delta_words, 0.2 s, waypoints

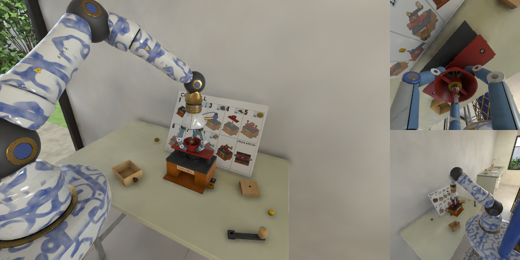R 2 389 593, -1 100 -5, -20 -5 -98, 42, tips 0 -29 145, 26 13 145, -25 14 145. Base. Camera 530, 2 47 88, 100 -3 0

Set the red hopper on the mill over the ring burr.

R down 4 tipaway 1 close 14t500509497i489492495m512493495 B500501500
